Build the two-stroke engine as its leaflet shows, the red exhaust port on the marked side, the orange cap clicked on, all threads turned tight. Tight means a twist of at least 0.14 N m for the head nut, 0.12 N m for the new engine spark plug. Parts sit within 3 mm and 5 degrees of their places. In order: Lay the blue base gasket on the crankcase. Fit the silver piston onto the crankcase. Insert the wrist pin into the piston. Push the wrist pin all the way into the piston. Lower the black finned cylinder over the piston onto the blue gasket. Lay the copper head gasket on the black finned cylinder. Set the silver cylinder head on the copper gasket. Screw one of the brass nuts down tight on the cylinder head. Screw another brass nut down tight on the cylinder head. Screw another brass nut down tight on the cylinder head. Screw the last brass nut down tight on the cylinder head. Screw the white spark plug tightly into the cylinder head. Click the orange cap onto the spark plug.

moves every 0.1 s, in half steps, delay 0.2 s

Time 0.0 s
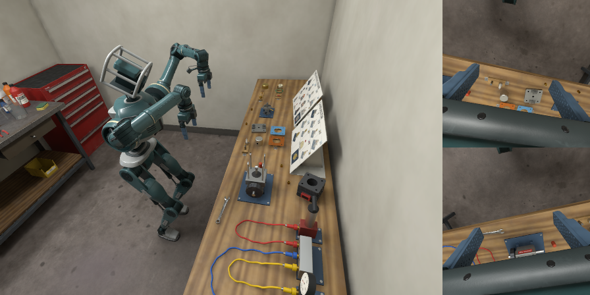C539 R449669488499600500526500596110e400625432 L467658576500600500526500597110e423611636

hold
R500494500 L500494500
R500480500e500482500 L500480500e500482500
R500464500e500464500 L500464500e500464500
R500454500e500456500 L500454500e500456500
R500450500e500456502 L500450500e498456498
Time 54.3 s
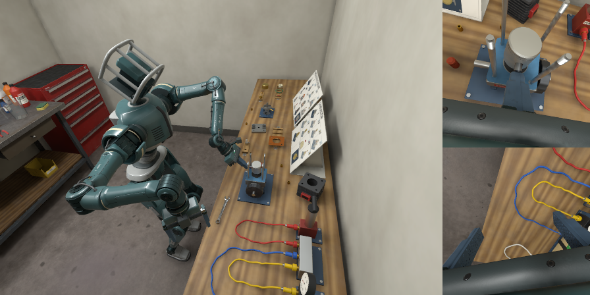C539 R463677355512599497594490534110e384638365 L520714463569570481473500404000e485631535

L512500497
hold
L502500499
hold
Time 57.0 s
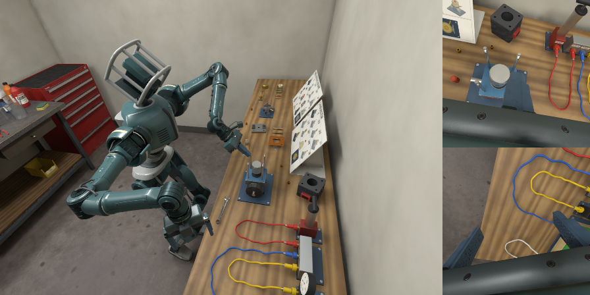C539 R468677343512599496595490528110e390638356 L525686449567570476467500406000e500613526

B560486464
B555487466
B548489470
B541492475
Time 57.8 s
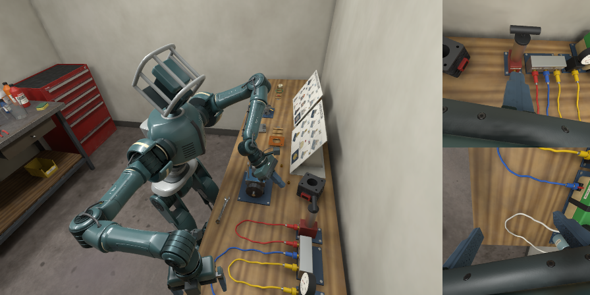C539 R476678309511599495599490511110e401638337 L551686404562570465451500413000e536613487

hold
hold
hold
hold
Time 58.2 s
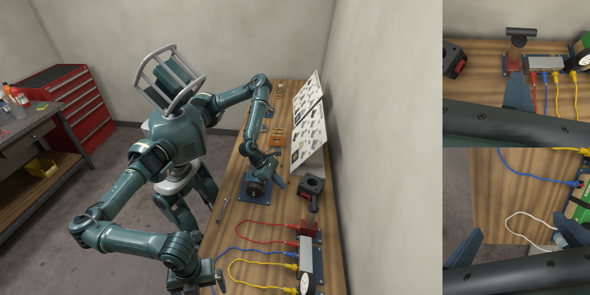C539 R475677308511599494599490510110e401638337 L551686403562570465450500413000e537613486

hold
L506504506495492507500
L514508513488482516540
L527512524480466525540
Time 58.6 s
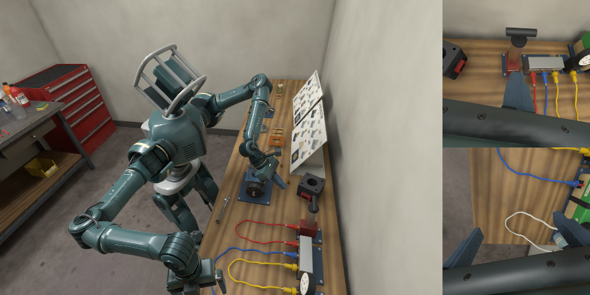C539 R476677308511599494599490510110e401638337 L551686403562570465451500413000e537613486

L536518532471450534540
L543524540466440542540
L547526543466434546540
L548526544468428545540e522532543
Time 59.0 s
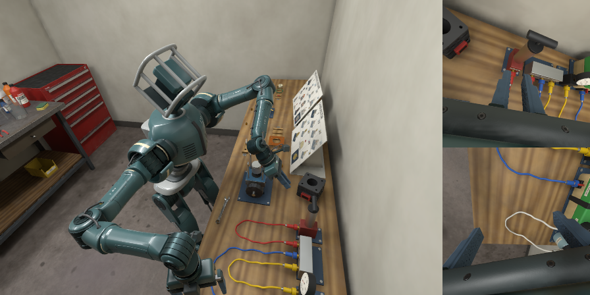C539 R476677308511599494599490510110e401638337 L557689408556577469481476405023e541618492

L547526543470426542540e516528537
L546526541474426540540e514530533
L547528543477424540540e513532532
L548528544480422538540e511530524
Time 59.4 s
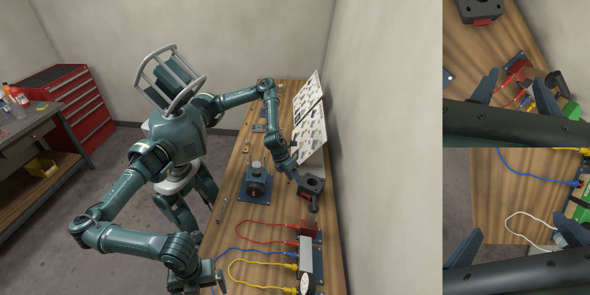C539 R476677308511599494599490510110e401637337 L568695418543587477543458420059e547625502

L548530544484420537538
L547530543486420533500
L545530544490418531500
L545532544491416530500e504524500
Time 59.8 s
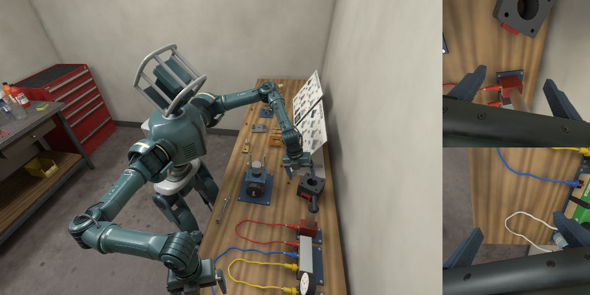C539 R476677308511599494599490510110e401637337 L578701427528595485589468467095e549632508

L547536543495416528500e503524494
L548542544498414526500e504528486
L547546543502416524500e503534480
L538550536504428520500e500534475
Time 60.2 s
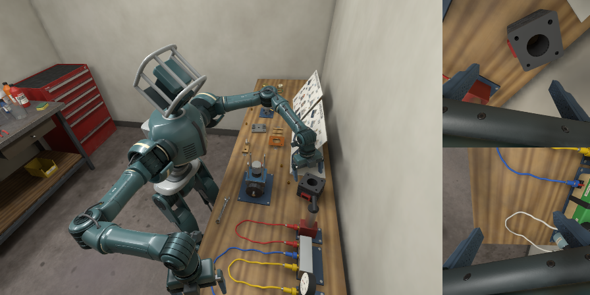C539 R476677308511599494599490510110e401638337 L588709437513599493595489529110e550638508

L530550529504442516500
L520536519502464508500
L510524510502482503500
L505512504503492501500
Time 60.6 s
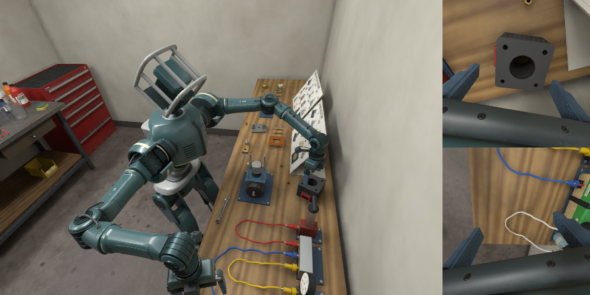C539 R476677308511599494599490510110e401638337 L596720444501600499570500572110e551646503

hold
hold
hold
hold
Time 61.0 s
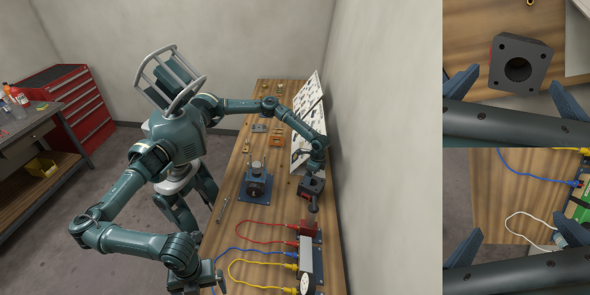C539 R476677308511599494599490510110e401638337 L597722445500600500565500576110e550648502

L503508501
L505520502
L505538502500498500500
L505550502
L503554501
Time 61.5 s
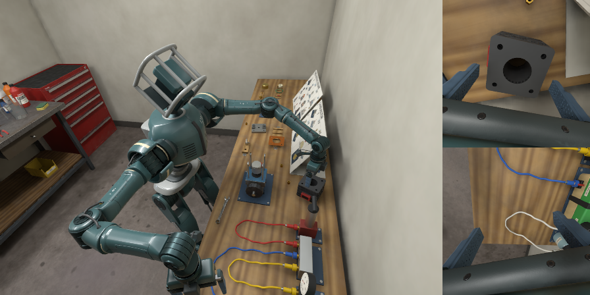C539 R476677308511599494599490510110e401638337 L597725446500600500565500576110e550650501

L500548500
L500534500
L501520502
L500508500
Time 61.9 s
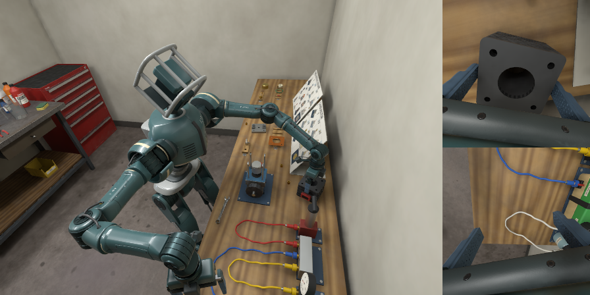C539 R476677308511599494599490510110e401638337 L598736446500600500565500576110e550656499

hold
L500500500
L500500500500500500460
L500500500500500500460
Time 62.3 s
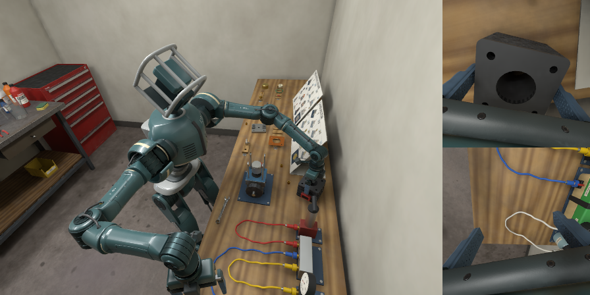C539 R476677308511599494599490510110e401638337 L598737446500600500565500576110e549658498

L500500500500500500460
L500500500500500500490
L500500500500500500490
L500500500500500500490
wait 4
L500494500
L500486500
L496464497500502500500e505474504
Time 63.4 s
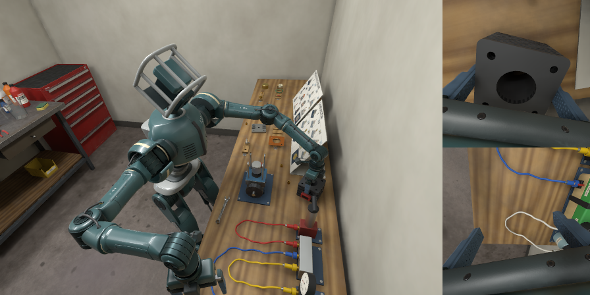C539 R476677308511599494599490510110e401638337 L598737446500600500565500576104e549658498

L491438491500508500500e504460511
L479412482500516500500e505446518
L464394472500524500500e502436515
L451386461497534499500e500434512
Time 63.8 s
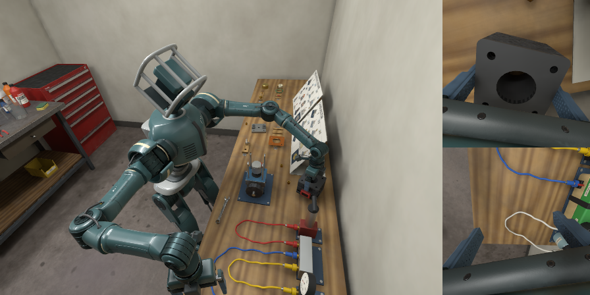C539 R476677308511599494599490510110e401637337 L595727444500600501569500572104e550651500

L438390454498542501500e497442502
L430392448500548500500e492444490
L425398443500552500500e489448481
L422404443500554500500e486454476
